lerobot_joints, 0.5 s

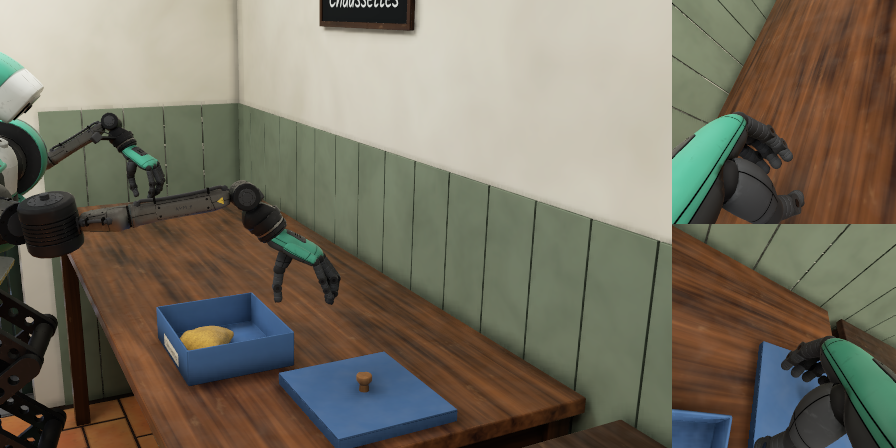R joints 97 52 -77 58 76 -61 12, 696 -432 153, 0 0 -100, 100 -10 0, 78, tips 15 0 125, 21 94 126, 4 93 126, -12 94 122, -27 93 108. L joints -22 58 59 115 92 -89 -31, 369 468 152, 0 1 -100, -86 51 1, 33, tips 15 -23 124, 21 -71 126, 4 -70 125, -13 -71 122, -28 -73 109. Torso joints 200. Base. Camera 491 -1765 661, 19 95 -27, 98 -19 1
{"right_j1.pos": 96.9, "right_j2.pos": 52.1, "right_j3.pos": -77.3, "right_j4.pos": 57.5, "right_j5.pos": 75.7, "right_j6.pos": -61.0, "right_j7.pos": 11.6, "right_grip.pos": 81, "right_thumb_x.pos": 15.2, "right_thumb_y.pos": 0.5, "right_thumb_z.pos": 124.5, "right_index_x.pos": 20.7, "right_index_y.pos": 93.5, "right_index_z.pos": 125.6, "right_middle_x.pos": 3.6, "right_middle_y.pos": 93.1, "right_middle_z.pos": 125.7, "right_ring_x.pos": -12.2, "right_ring_y.pos": 94.0, "right_ring_z.pos": 121.8, "right_little_x.pos": -27.4, "right_little_y.pos": 92.9, "right_little_z.pos": 107.8, "left_j1.pos": -22.2, "left_j2.pos": 57.6, "left_j3.pos": 59.4, "left_j4.pos": 114.6, "left_j5.pos": 91.7, "left_j6.pos": -88.6, "left_j7.pos": -30.5, "left_grip.pos": 34, "left_thumb_x.pos": 15.0, "left_thumb_y.pos": -22.8, "left_thumb_z.pos": 124.2, "left_index_x.pos": 20.8, "left_index_y.pos": -70.6, "left_index_z.pos": 125.8, "left_middle_x.pos": 3.7, "left_middle_y.pos": -70.5, "left_middle_z.pos": 124.9, "left_ring_x.pos": -12.5, "left_ring_y.pos": -70.7, "left_ring_z.pos": 121.8, "left_little_x.pos": -27.5, "left_little_y.pos": -73.0, "left_little_z.pos": 109.0, "t1.pos": 200.3, "forward.pos": 0.0, "left.pos": 0.0, "turn_left.pos": 0.0}

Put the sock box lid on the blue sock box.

{"right_j1.pos": 97.0, "right_j2.pos": 52.4, "right_j3.pos": -77.3, "right_j4.pos": 58.1, "right_j5.pos": 75.5, "right_j6.pos": -61.1, "right_j7.pos": 12.0, "right_grip.pos": 82, "right_thumb_x.pos": 15.2, "right_thumb_y.pos": 0.7, "right_thumb_z.pos": 124.5, "right_index_x.pos": 20.7, "right_index_y.pos": 93.6, "right_index_z.pos": 125.6, "right_middle_x.pos": 3.7, "right_middle_y.pos": 93.2, "right_middle_z.pos": 125.7, "right_ring_x.pos": -12.1, "right_ring_y.pos": 93.6, "right_ring_z.pos": 121.6, "right_little_x.pos": -27.6, "right_little_y.pos": 95.0, "right_little_z.pos": 106.6, "left_j1.pos": -22.2, "left_j2.pos": 57.5, "left_j3.pos": 59.5, "left_j4.pos": 114.5, "left_j5.pos": 91.7, "left_j6.pos": -88.7, "left_j7.pos": -30.7, "left_grip.pos": 34, "left_thumb_x.pos": 14.9, "left_thumb_y.pos": -22.9, "left_thumb_z.pos": 124.2, "left_index_x.pos": 20.7, "left_index_y.pos": -70.7, "left_index_z.pos": 125.8, "left_middle_x.pos": 3.7, "left_middle_y.pos": -70.5, "left_middle_z.pos": 124.8, "left_ring_x.pos": -12.7, "left_ring_y.pos": -70.9, "left_ring_z.pos": 122.0, "left_little_x.pos": -27.5, "left_little_y.pos": -73.1, "left_little_z.pos": 109.0, "t1.pos": 200.3, "forward.pos": 34.6, "left.pos": -131.6, "turn_left.pos": 2.8}
